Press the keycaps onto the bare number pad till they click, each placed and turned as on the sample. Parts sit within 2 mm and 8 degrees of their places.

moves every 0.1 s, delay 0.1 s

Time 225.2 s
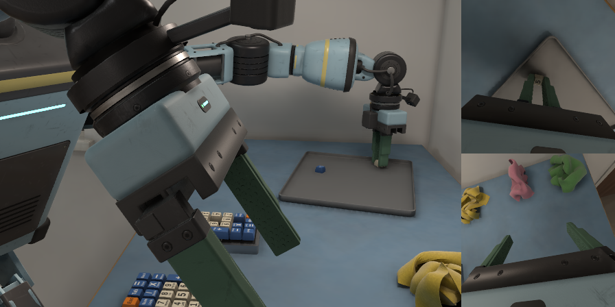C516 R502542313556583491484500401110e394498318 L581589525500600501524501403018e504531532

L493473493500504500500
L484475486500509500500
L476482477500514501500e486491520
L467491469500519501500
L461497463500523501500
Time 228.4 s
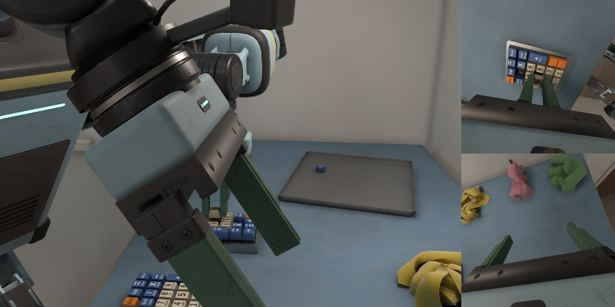C516 R502542313556583491484500401110e394498318 L488583436501600500401501511017e509518510

L500505499
L499503500
L500501500
hold
L500500500
hold
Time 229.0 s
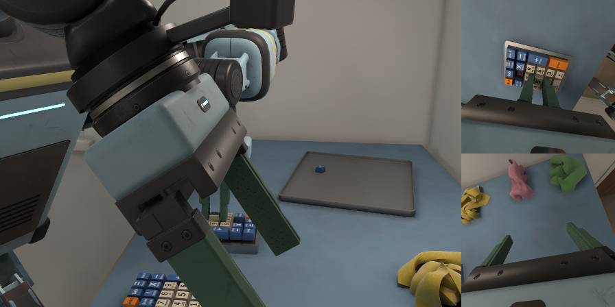C516 R502542313556583491484500401110e394498318 L488585436501600501401501511017e510518509

hold
hold
L500500500500500500514
L500500500500500500505
hold
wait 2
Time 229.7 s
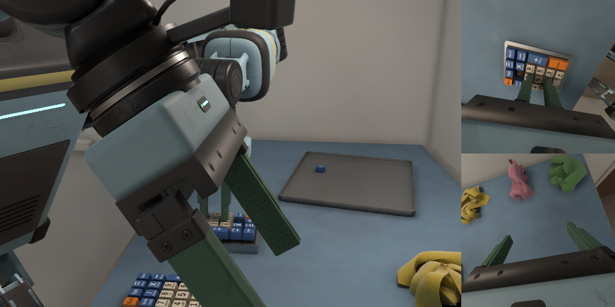C516 R502542313556583491484500401110e394498318 L488585436501600501401501511022e510518509

hold
L500499500
L500497500
L500496500
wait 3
L500500500500500500477
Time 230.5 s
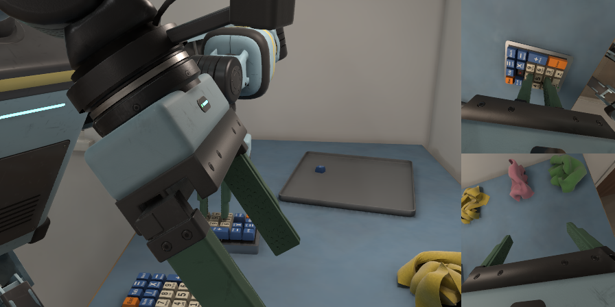C516 R502542313556583491484500401110e394498318 L488583436501600501401501511022e510518509

hold
hold
hold
hold
L500501500
L500503500
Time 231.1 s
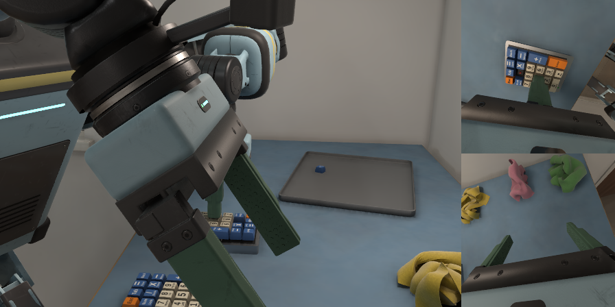C516 R502542313556583491484500401110e394498318 L488583436501600501401501511000e510518509

L500505500
L500505500
L500504500
L500504500
hold
hold
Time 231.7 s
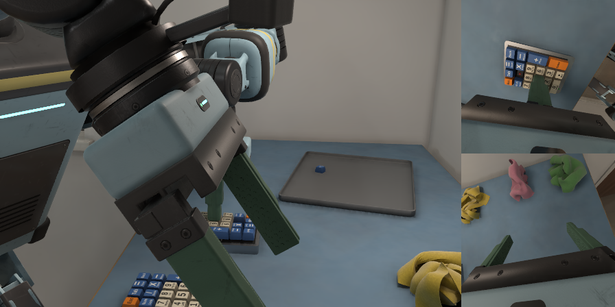C516 R502542313556583491484500401110e394498318 L488585436501600501401501511000e510519509

hold
L500501500
L501497501
L505489507500501500500
L510483514500503500525
L517484524500505500500e491497532
L524489533500506500500e488504542
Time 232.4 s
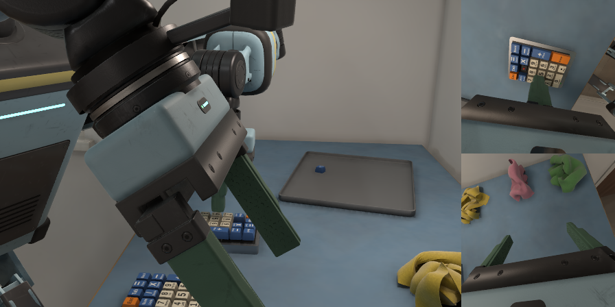C516 R502542313556583491484500401110e394498318 L490581438501600501401501513002e509518513

L530494542500508500500e483510551
L534498548500509500500
L536500550500509500500
L537500550500509500500
L537501550501510500500
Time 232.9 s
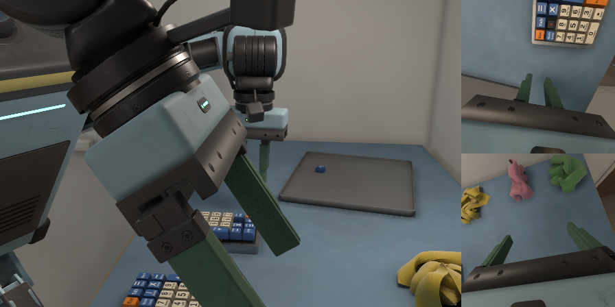C516 R502542313556583491484500401110e394498318 L506577461501600500404501528025e499524539

L537501550501510500500
L536501550500509499500
L536502550500509499500
L537504550501509500500
L537507549501509500500
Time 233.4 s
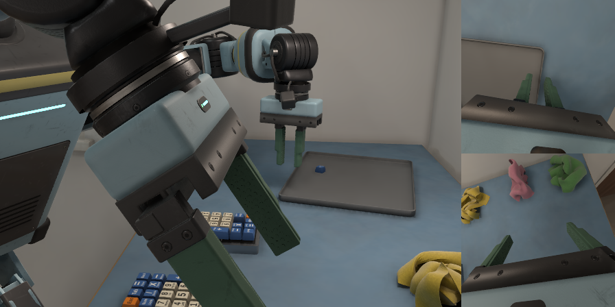C516 R502542313556583491484500401110e394498318 L526578489500600500410500544025e486532555

L535511547501509499500
L531513542500508499500
L525512533500506499500
L519511523501505499500
L511508513
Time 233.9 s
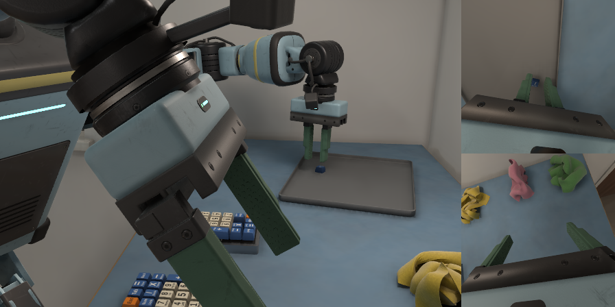C516 R502542313556583491484500401110e394498318 L543583512500600500418500557025e481535559

L505504505
hold
L500501500500500500500
hold
L500500500
